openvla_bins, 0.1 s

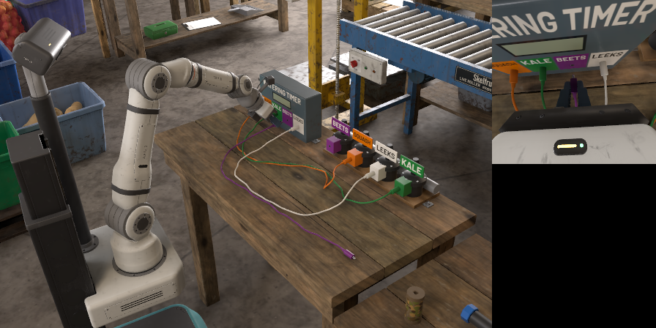R 103 -144 1941, 56 46 68, 54 42 -73, 12. Base. Camera 1834, -7 -84 -54

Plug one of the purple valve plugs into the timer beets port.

129 128 128 128 128 128 0 128 128 128
